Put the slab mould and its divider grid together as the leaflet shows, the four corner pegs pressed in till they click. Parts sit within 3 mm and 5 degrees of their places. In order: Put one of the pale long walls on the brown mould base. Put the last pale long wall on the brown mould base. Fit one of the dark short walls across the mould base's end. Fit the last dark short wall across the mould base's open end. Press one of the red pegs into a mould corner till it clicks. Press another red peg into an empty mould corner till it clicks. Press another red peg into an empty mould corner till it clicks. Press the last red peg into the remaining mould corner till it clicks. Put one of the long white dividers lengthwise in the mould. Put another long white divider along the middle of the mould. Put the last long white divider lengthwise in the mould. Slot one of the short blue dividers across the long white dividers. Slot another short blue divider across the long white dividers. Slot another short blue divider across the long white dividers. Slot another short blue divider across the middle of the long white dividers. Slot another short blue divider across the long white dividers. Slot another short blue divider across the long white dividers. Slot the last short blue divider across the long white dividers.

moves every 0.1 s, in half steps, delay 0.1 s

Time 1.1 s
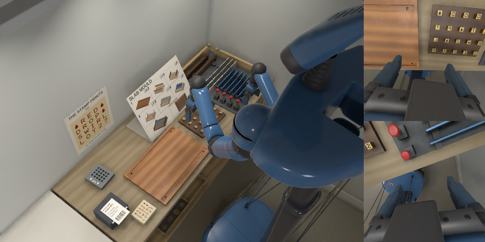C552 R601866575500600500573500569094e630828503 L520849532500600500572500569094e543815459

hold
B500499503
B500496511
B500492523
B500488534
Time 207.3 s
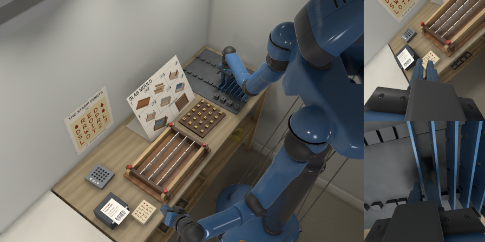C552 R571889633500600500581500441016e593822556 L483835398453557567583555512010e577826397

hold
hold
R500500500500500500484
hold
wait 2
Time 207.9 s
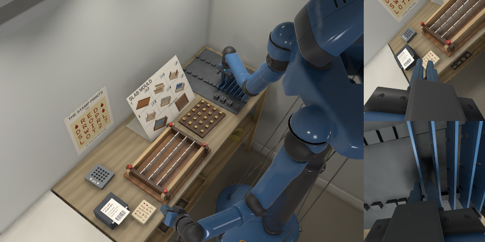C552 R571889633500600500581500441008e593822556 L483835398453557567583555512010e577826397

hold
hold
R500488500
R500468500
R500442500503498500500
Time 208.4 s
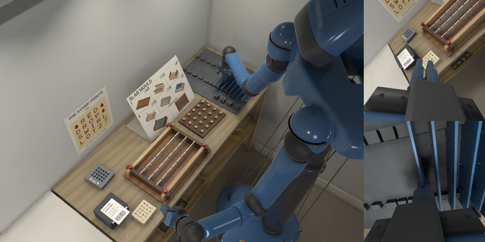C552 R571887633500600500581500441003e593822556 L483835398453557567583555512010e577826397

R499418498507498502500
R492410486514496504500
R482414468522488505500
R470434447521480504500
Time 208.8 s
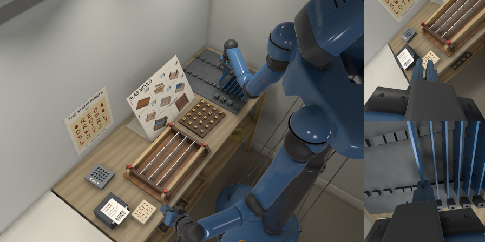C552 R570869631497600509582507444003e594825548 L483835398453557567583555512010e577826397

R461462426514474502500
R457484414509470498500
R456496407505466496500
R454500404499466496500
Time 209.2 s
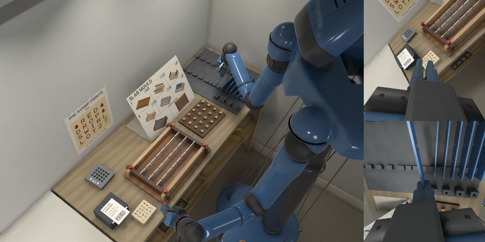C552 R561861614495598519592512463003e597829533 L483835398453557567583555512010e577826397

R454500404499466496500
R454500404500466497500
R454502404500468497500
R454502404500466497500
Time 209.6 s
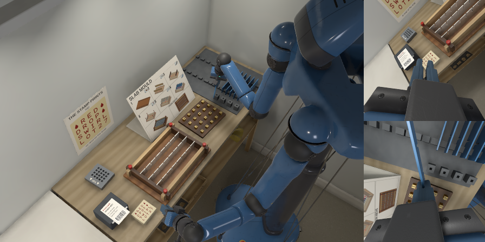C552 R552861596493598518598510485003e600830524 L483835398453557567583555512010e577826397

R454500404500466497500
R452500402499466498500
R452502402499466498500
R454502404500466500500
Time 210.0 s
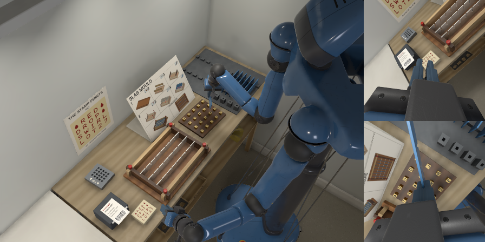C552 R539861572491598517599507514003e606830517 L483835398453557567583555512010e577826397

R454502404500466500500
R452500402500466500500
R452502402500466497500
R452502402500466497500
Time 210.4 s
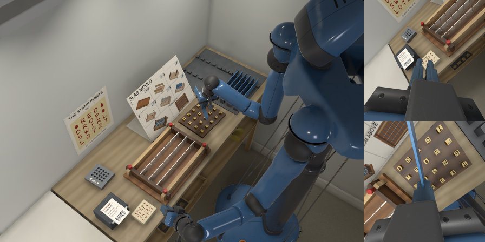C552 R529861551488598515592505539003e607830518 L483835398453557567583555512010e577826397

R452500402500466500500
R452500402500466500500
R452502402500466497500
R457504408502468493500
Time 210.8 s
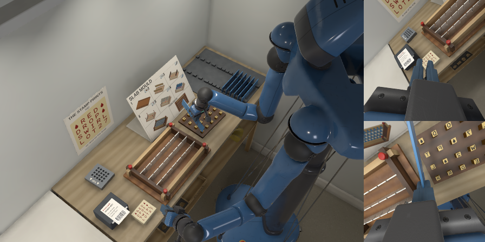C552 R518861530486598513579503561003e601830519 L483835398453557567583555512010e577826397

R465506421500472487500
R469516433501478482500
R476530445502482480500
R485534458502484483500
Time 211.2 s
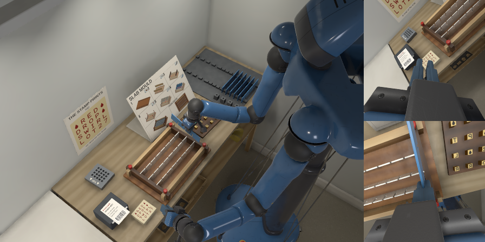C552 R511864513494599513566494575003e588829517 L483835398453557567583555512010e577826397

R490528472501490489500
R495516484502494493500
R499508496
R500502500
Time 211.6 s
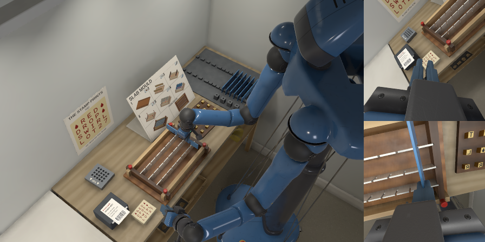C552 R509870508501599514559488580003e584828515 L483835398453557567583555512010e577826397

hold
R500500500
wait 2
R500504500
R500510500
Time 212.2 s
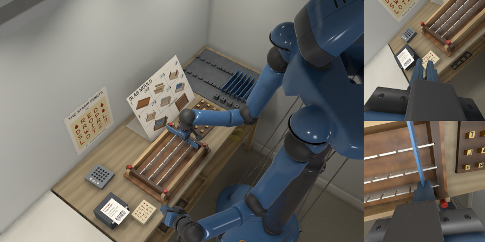C552 R508870508501599514559488580003e584828515 L483835398453557567583555512010e577826397

R502510499
R502508499
R504506499
R504504499
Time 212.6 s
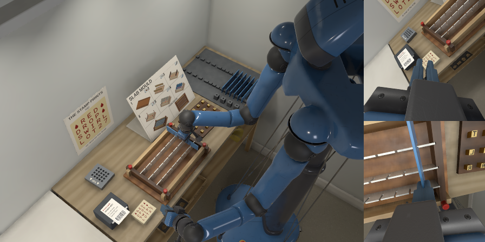C552 R509873507501599514559488580003e585828515 L483835398453557567583555512010e577826397

R502502499497500497500
R500504500496500495500
R498506501496500495500
R498506501496500495500
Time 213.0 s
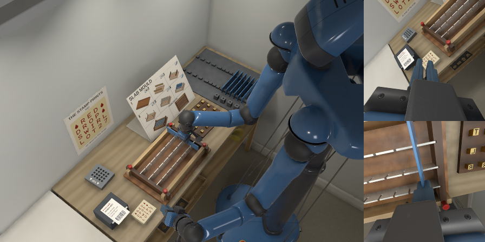C552 R509873507503599513559488580003e585828516 L483835398453557567583555512010e577826397

R500504500496500495500
R500506500497500497500
R500504500499500498500
hold
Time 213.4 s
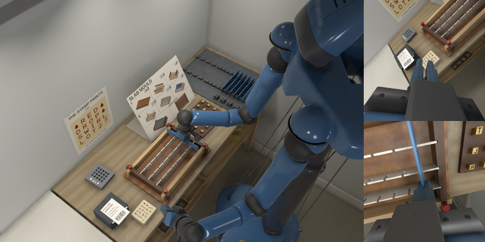C552 R509875507507599510559488580003e583828516 L483835398453557567583555512010e577826397

hold
hold
R500506500
R500514500
R501516502
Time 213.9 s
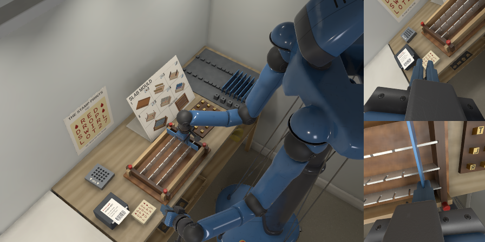C552 R509876507507599510559488580003e583828516 L483835398453557567583555512010e577826397

R501514502
R500510500
R500506500
R499504498
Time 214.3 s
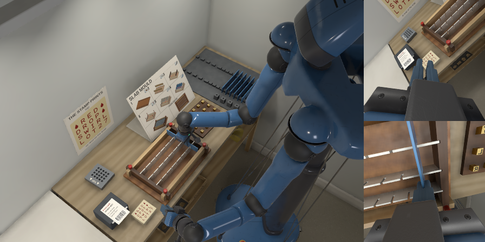C552 R509879508507599510559488580003e583828516 L483835398453557567583555512010e577826397

R497504497
R497502497
R497502497498500501500
R499502498494500505500
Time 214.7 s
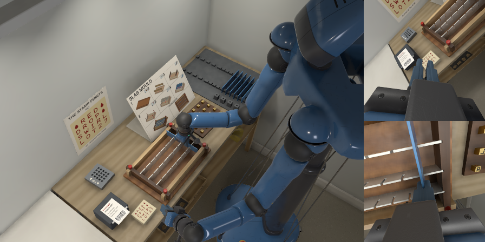C552 R508880507507599510559488580003e583828516 L483835398453557567583555512010e577826397

R500504500489498509500
R500506500486498508500
R500504500488500507500
R500502500494500505500
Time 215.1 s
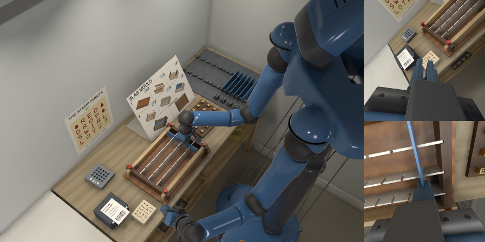C552 R508881507501600502559498581003e587829517 L483835398453557567583555512010e577826397

hold
hold
R500512500
R500524500
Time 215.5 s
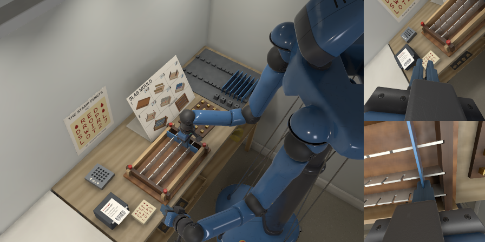C552 R508881507500600500559500581003e588829517 L483835398453557567583555512010e577826397

R500522500
R500512500
hold
hold
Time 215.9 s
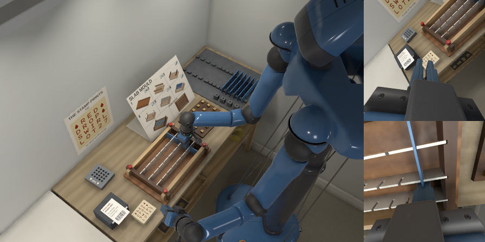C552 R508885507500600500559500581003e588829517 L483835398453557567583555512010e577826397

R500502500500500500513
hold
hold
hold
hold
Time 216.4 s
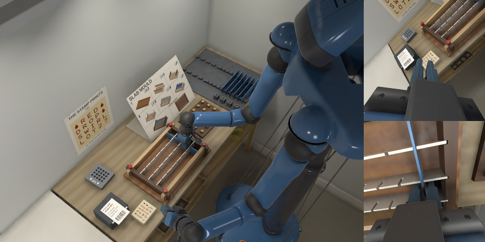C552 R508886507500600500559500581016e588829517 L483835398453557567583555512010e577826397

hold
R502484499
R502460499
R505444509500502500500
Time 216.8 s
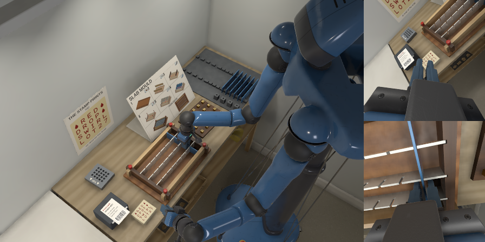C552 R508883507500600500559500581016e588829517 L483835398453557567583555512010e577826397

R510440522500508500500
R523454545500518500500
R540478573500528500500
R550496591500534500500
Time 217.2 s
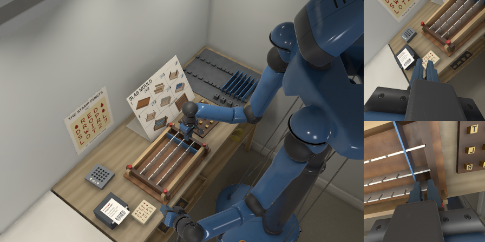C552 R514872517499600500569501572016e592830519 L483835398453557568583555512010e577826397

R552502597502536499500
R552502597502536499500
R553502596502536499500
R551502595502536499500
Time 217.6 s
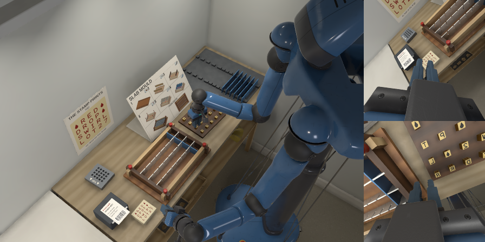C552 R526872538499600500586501551016e602830520 L483835398453557567583555512010e577826397

R551502595502536499500
R552502597502538499500
R553502598502538499500
R553502598502536499500
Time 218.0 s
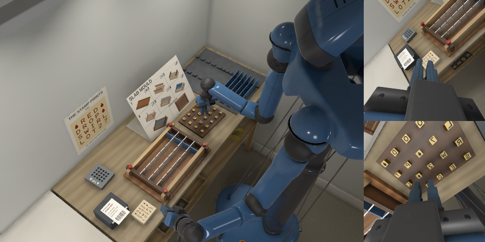C552 R537872559500600499597500525016e604830519 L483835398453557568583555512010e577826397

R550502598502536499500
R550500598502536499500
R550502598502536499500
R552502597502536499500
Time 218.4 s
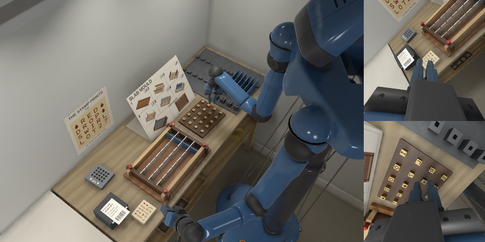C552 R549872580500600499600500497016e601830522 L483835398453557567583555512010e577826397

R553500598502538499500
R552500600502538499500
R552502600502536499500
R550502598502536499500
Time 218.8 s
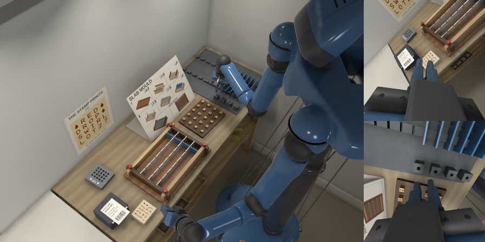C552 R561873601500600499595500469016e597829532 L483835398453557567583555512010e577826397

R550500598502536499500
R548502592502534499500
R545508582502530499500
R533514561502524499500
